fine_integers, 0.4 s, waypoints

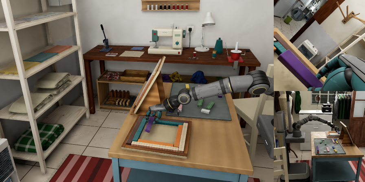R 714 123 64, 31 -1 -95, 95 -5 31, 9, tips 13 24 104, 13 55 105, 5 38 53. Base. Camera 539 1178 702, 21 -89 -40, -98 -21 -3
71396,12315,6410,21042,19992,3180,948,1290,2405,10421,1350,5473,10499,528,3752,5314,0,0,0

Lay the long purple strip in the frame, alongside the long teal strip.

72816,14808,5354,20966,19842,3391,0,1379,3592,10059,1494,4286,10148,529,3761,5316,2,83,2
